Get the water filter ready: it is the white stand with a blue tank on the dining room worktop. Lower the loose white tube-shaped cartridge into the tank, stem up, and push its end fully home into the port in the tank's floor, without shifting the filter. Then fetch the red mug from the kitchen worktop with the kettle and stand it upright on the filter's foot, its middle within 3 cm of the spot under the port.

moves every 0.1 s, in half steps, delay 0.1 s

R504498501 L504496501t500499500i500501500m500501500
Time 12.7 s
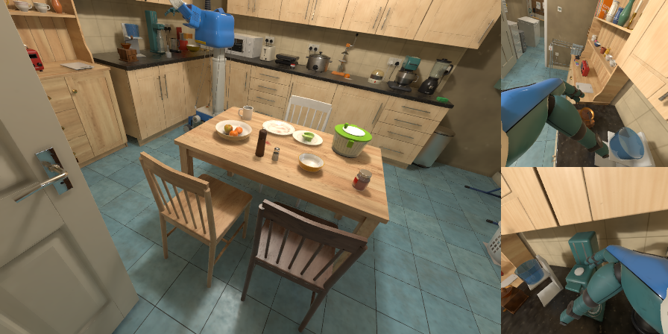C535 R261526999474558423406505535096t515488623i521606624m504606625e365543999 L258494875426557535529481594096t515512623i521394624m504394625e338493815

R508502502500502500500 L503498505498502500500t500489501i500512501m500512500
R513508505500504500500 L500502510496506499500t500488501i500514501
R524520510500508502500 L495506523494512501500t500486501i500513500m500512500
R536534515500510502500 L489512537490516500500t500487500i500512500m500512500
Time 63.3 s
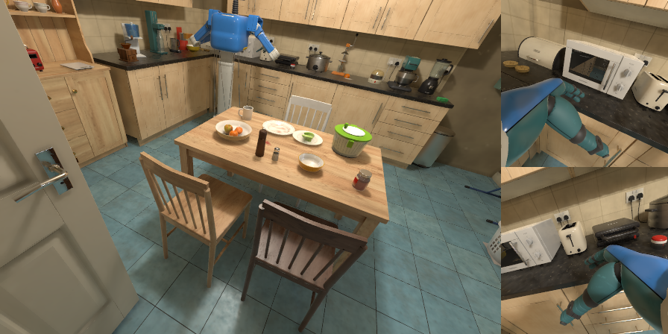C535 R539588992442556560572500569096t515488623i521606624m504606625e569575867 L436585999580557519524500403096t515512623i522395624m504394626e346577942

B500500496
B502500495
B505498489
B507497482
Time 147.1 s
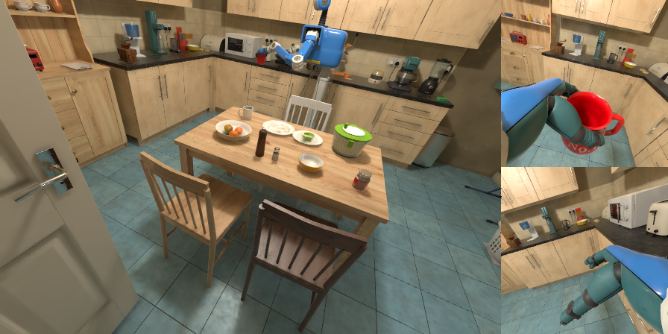C535 R589588943434556449439500579096t515488623i521606624m504606625e722575957 L532579848495562578600500506076t515498625i521409626m504406626e610570744

B569500499
B566500500
B564500500
B561500500
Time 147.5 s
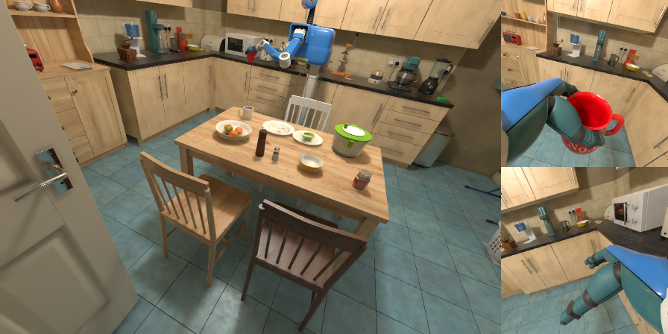C535 R563588955434556449439500579096t515488623i521606624m504606625e696575969 L506579861495562578600500506076t515498625i521409626m504406626e584570756

B558500500
B555500500
Lt501473498m501508500 B552500500
B548500500
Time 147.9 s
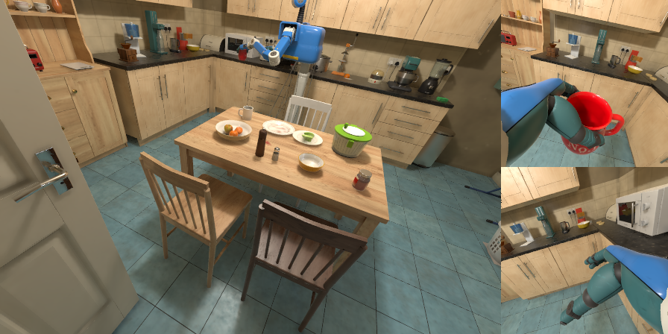C535 R541588966434556449439500579096t515488623i521606624m504606625e673575979 L484579871495562578600500506076t515498625i521409626m504406626e561570767

B544500500
B539500500
B536500500
B532500500
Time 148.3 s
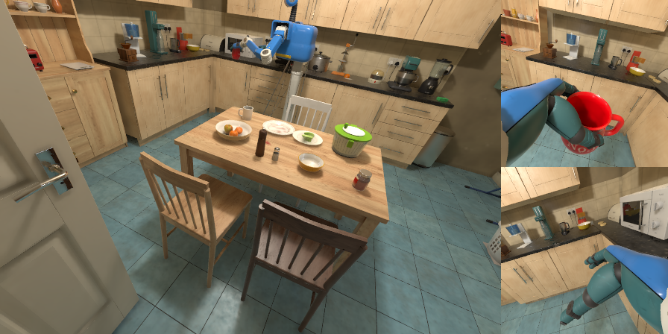C535 R525588973434556449439500579096t515488623i521606624m504606625e656575987 L467579878495562578600500506075t514498624i521409626m504405626e544570775

B528500500
B523500500
B519500500
Lt503473499i499515500 B515500500
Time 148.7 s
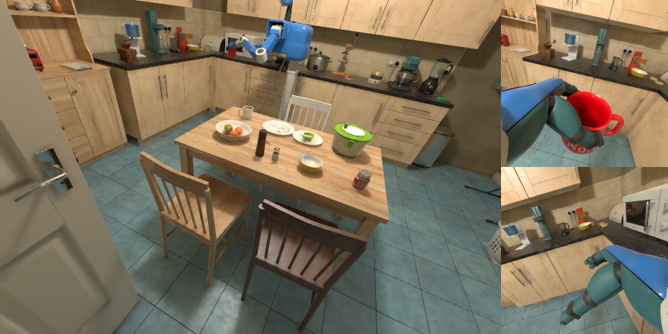C535 R514588978434556449439500579096t515488623i521606624m504606625e645575992 L457579883495562578600500506075t514498624i521409626m504405626e533570780

B510500499
B505499499
B503500500
B505501501
